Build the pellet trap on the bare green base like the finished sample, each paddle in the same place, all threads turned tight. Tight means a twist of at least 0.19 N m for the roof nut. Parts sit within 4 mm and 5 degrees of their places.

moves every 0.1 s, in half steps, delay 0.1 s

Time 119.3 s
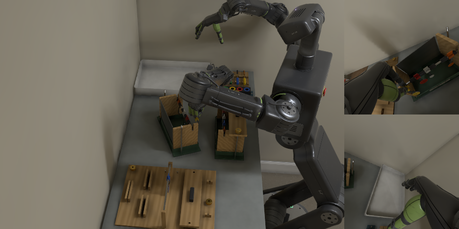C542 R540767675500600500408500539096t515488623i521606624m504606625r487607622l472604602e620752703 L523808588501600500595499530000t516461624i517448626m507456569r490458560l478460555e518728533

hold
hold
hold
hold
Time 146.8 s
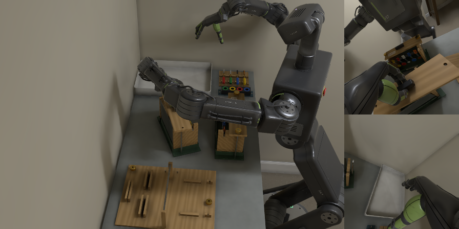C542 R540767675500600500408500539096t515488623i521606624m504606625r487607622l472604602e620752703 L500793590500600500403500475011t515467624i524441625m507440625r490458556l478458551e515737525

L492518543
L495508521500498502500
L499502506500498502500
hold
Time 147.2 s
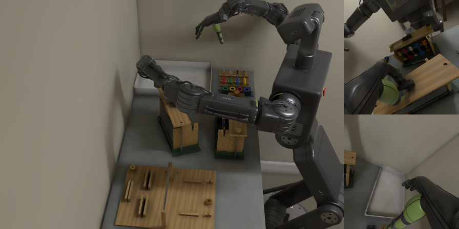C542 R540767676500600500408500539096t515488623i521606624m504606625r487607622l472604602e620752703 L498797601500600500405500470011t515467624i524441625m507440625r490458556l478458551e515741536

hold
L501496496502500500500
L500498498
L499506498500498498500
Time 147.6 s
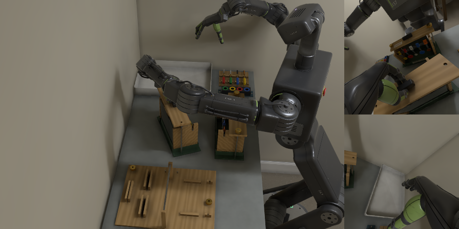C542 R540767675500600500408500539096t515488623i521606624m504606625r487607622l472604602e620752703 L498798601500600500405500470011t515467624i524441625m507440625r490458556l478458551e515741536

L499514498499496496500e502508511
L499514496
L501508496
L503510497
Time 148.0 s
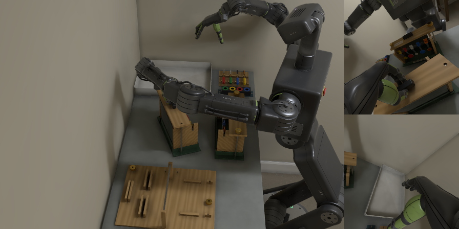C542 R540767675500600500408500539096t515488623i521606624m504606625r487607622l472604602e620752703 L497800601502600500405501468011t515467624i524441625m507440625r490458556l478458551e515742537

L503512497
L501518496t502487496m499506498r499499500
L501522496
L500520498
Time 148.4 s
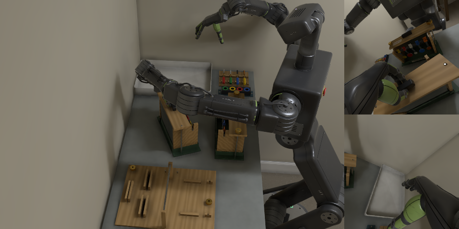C542 R540767675500600500408500539096t515488623i521606624m504606625r487607622l472604602e620752703 L497804601502600500405501468011t515467624i524441625m507440625r490457556l478458551e515744537

L500512498
L503504497
L503500497
L501500496
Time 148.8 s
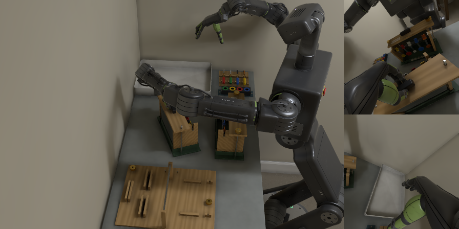C542 R540767675500600500408500539096t515488623i521606624m504606625r487607622l472604602e620752703 L497807601501600500405501468011t515467624i524441625m506440625r490457556l478458551e514746538

hold
Lt502490497i499506498m500505498
Lt501497499i500502499m500502499
Lt500501500i500499500m500499500
Lt500503500i500497500m500497500
Lt500505500i500495500m500495500
Lt500510500i500489500m500489500r500502503l500501504
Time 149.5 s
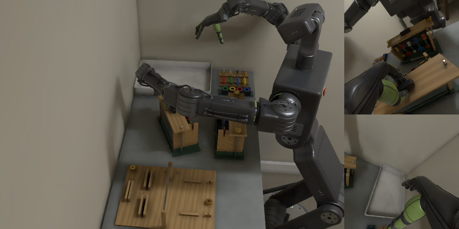C542 R540767675500600500408500539096t515488623i521606624m504606625r487607622l472604602e620752703 L497807601502600500405501468016t515469624i524439625m506438625r490457556l478458551e514746538

Lt500507500i500491500m500492500r500501503l500501503
Li500495500r500502507l501502506
Lr500500504l501501503
Lr500500503
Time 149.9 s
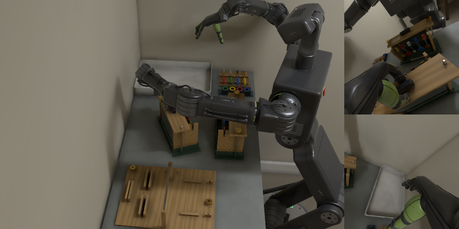C542 R540767675500600500408500539096t515488623i521606624m504606625r487607622l472604602e620752703 L497807601502600500405501468032t515477624i524429625m507429625r490459561l478460555e514746538

L503496497r500500502l500500502
L503480497
L504464491r500500502
L516462461500496500500r500500502l501500502e497470452
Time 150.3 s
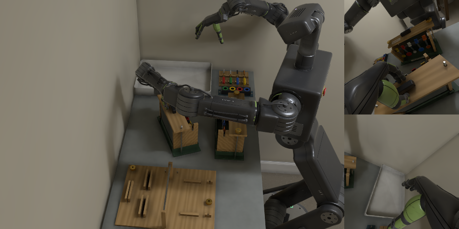C542 R540767675500600500408500539096t515488623i521606624m504606625r487607622l472604602e620752703 L498805601502600500405501468033t515477624i524430625m507429625r490459564l478461558e514746537

L526470428500494500500e496468413
L533478405502492500500r500501501e503472385
L537484398502490500500r500501501
L538492396500490500500
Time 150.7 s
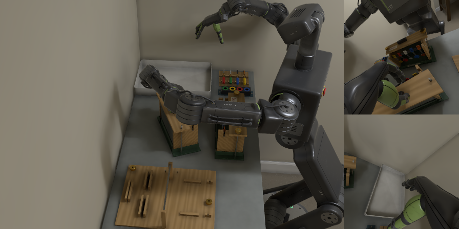C542 R540767675500600500408500539096t515488623i521606624m504606625r487607622l472604602e620752703 L503799586501600501407501463033t515477624i524430625m507429625r490459566l479461559e514739520

L539502398498490500500
L538516402498490500500e531506398
L536528404500492500500e535512408
L535534406500492500500e543516408
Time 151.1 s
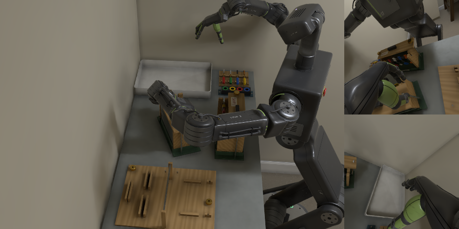C542 R540767675500600500408500539096t515488623i521606624m504606625r487607622l472604602e620752703 L511801564500600500410500456033t515477624i524430625m507429625r490460566l479461560e520739495

L535540406500490498500e548524411
L535540406500490500500
L535542406498492500500
L535544408498492500500
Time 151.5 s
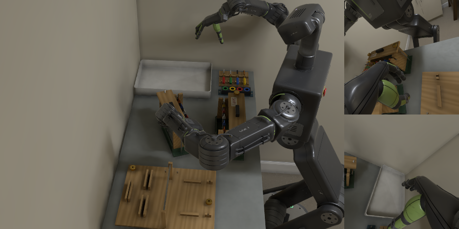C542 R540767675500600500408500539096t515488623i521606624m504606625r487607622l472604602e620752703 L519810544500600501413500450033t515477624i524430625m507429625r490460566l479461560e531744475

L534548411500492500500
L533552415500492500500
L531556415498492500500
L530558417498492500500
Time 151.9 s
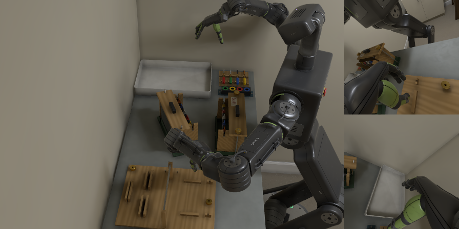C542 R540767675500600500408500539096t515488623i521606624m504606625r487607622l472604602e620752703 L526821525500600501416501445033t515477624i524430625m507429625r490460566l479461560e546751461

L530558419500492502500
L528552427500494502500
L525542440500494500500
L516528461
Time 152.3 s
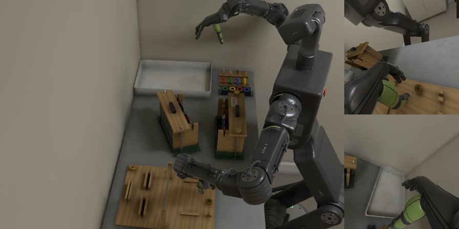C542 R540767675500600500408500539096t515488623i521606624m504606625r487607622l472604602e620752703 L532833508500600501420500441033t515477624i524430625m507429625r490460566l479461560e560755452

L510516478498498500500
L504504491
hold
L502498500
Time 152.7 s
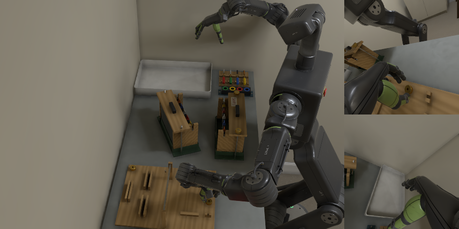C542 R540767675500600500408500539096t515488623i521606624m504606625r487607622l472604602e620752703 L534836504500600500420500439033t515477624i524430625m507429625r490460566l479461560e563756451

hold
L502500500
L502510500
L502520500500500502500
L502524500
L500524502
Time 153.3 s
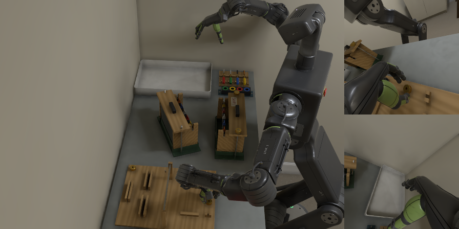C542 R540767675500600500408500539096t515488623i521606624m504606625r487607622l472604602e620752703 L534839504500600500421500439033t515477624i524430625m507429625r490460566l479461560e562755451

L501518502
L502512500
hold
hold
